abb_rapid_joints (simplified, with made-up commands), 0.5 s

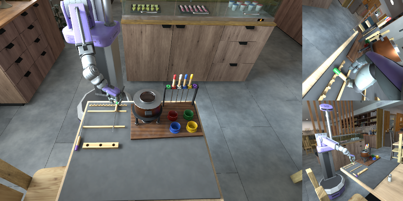R joints -30 69 38 40 -54 -95, 476 354 75, 20 4 -98, -19 98 0, 23, tips 15 28 122, 24 66 123, 6 67 123, -9 32 78, -18 32 70. Torso joints 697. Base. Camera 1148 677 841, -68 -10 -72, -18 98 3
MoveAbsJ [-29.5,69.5,38.5,40.2,-53.5,-95.4], v10, fine, tool0;
g_MoveTo 23.2;
Set_thumb [14.9,28.3,122.0];
Set_index [23.9,66.2,122.8];
Set_middle [6.0,66.7,122.8];
Set_ring [-8.7,31.7,78.2];
Set_little [-18.4,32.1,70.5];
Set_torso [696.9];
Set_base [0.0,0.0,0.0];

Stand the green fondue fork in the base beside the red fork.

MoveAbsJ [-29.2,66.1,52.6,42.4,-50.9,-98.4], v150, fine, tool0;
g_MoveTo 22.9;
Set_thumb [15.1,28.3,122.3];
Set_middle [6.0,66.3,123.6];
Set_ring [-8.7,31.6,77.6];
Set_little [-18.1,32.7,70.7];
Set_base [-0.1,0.1,0.0];
